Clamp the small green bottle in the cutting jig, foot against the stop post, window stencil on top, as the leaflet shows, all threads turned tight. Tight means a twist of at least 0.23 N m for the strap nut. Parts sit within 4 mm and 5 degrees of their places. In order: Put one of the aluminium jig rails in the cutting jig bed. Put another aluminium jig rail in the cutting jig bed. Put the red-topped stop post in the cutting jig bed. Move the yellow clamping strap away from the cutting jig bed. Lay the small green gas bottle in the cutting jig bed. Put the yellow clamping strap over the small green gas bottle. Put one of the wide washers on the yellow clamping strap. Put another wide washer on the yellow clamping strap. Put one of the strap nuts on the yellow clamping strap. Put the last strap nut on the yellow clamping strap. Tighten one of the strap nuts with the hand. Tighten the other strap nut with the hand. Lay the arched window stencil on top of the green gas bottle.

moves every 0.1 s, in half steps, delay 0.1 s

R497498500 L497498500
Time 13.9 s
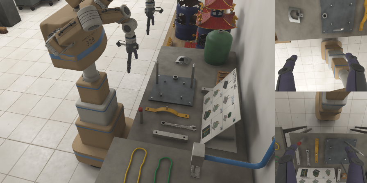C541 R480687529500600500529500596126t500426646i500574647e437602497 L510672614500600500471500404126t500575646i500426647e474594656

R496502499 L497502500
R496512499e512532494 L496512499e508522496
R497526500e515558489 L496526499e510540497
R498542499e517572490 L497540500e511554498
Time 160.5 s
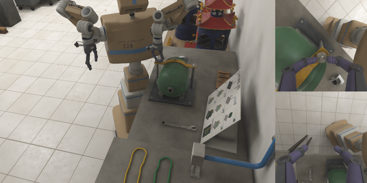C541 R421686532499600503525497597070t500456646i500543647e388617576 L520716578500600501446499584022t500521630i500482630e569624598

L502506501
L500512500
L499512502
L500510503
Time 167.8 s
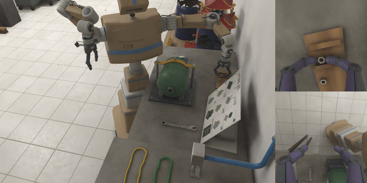C541 R421686533499600503525497597070t500456646i500543647e389617576 L643768594500600500588500452018t500517630i500483630e621675637

Lt500503500i500500501
Lt500501500i500502499
Lt500499499i500505498
Lt500496498i500507496
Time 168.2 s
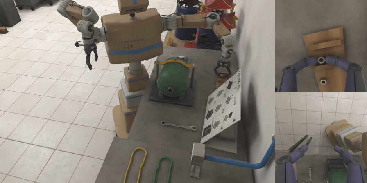C541 R421686533499600503525497597070t500456646i500543647e389617576 L643768594500600500588500452017t500518629i500484630e621675637

Li500506497
L496490502t500495499i500506498
L496478502
L499458502i500507498
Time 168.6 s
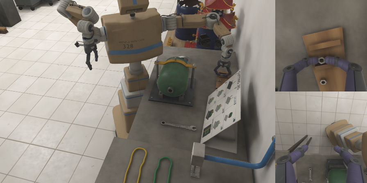C541 R421686533499600503525497597070t500456646i500543647e389617576 L643767594500600500588500452013t500516629i500486629e621675637

L499444502i500508497
L497458500t500495498
L497480500
hold
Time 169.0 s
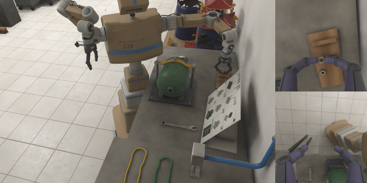C541 R421686533499600503525497597070t500456646i500543647e388617576 L643759594500600500588500452013t500516629i500486630e621673639

hold
L473482462493526500500
L448466422483554500500
L432452406481566499500
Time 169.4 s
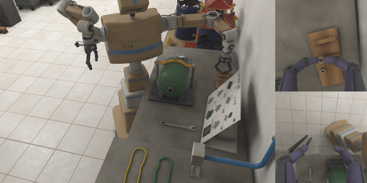C541 R421686533499600503525497597070t500456646i500543647e389617576 L641758591500600498585499447013t500515630i500486630e621672638

L430446409481568499500
L430442419485566497500
L426436424486566495500
L425428430489566495500
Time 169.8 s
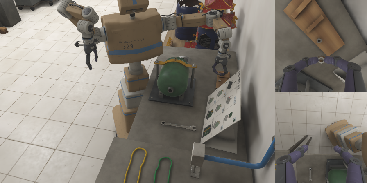C541 R421686533499600503525497597070t500456646i500543647e389617576 L627748571497599486550490414013t500515629i500486630e620668632

L423422436490568493500e479446453
L423418443493568493500e473436454
L421416449494568491500e467434453
L416414456495568489500e459432454
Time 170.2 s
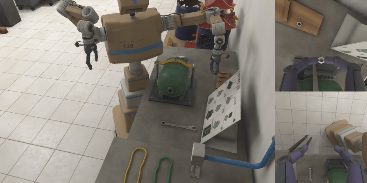C541 R421686533499600503525497597070t500456646i500543647e388616576 L611732557495598482503482402013t500515629i500486630e616658623

L413414463497570490500e452430457
L409416473498570489500e444426461
L403420481498572489500e441428466
L397432494501570488500
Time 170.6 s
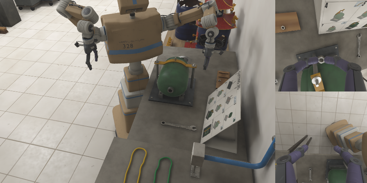C541 R421686533499600503525497597070t500456646i500543647e388617576 L593715549493598482454481413013t500515629i500486630e606643615

L390440503502572490500
L385452514502572490500e440450477
L383462523504570491500e438448488
L383470535504568491500e439454489
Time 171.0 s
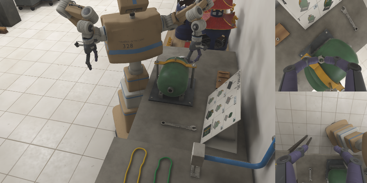C541 R421686533499600503525497597070t500456646i500543647e388616576 L571703549494599487415488448013t500515630i500486630e594631610

L381478541506570492500e443464487
L386488547505568493500e449474486
L388498556506570495500e452484481
L395508563506568495500e459492478
